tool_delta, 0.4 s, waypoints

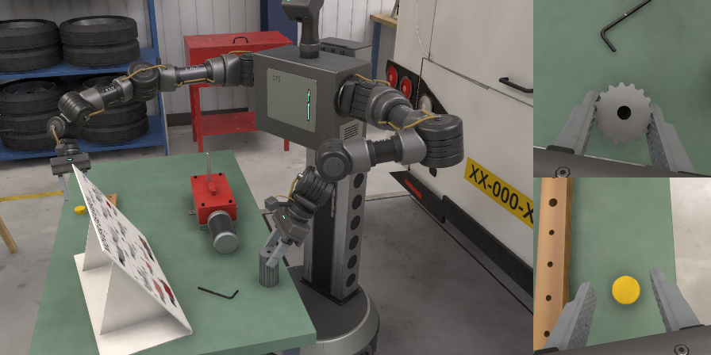R -584 732 1361, 21 85 -48, -91 0 -41, 52. L 1 714 1011, -51 85 -12, -24 0 97, 44. Base. Camera 1633, 0 45 90, 100 1 0

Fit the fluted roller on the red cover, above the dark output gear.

R500500500500500500500 L507502489500500500490 B500500500
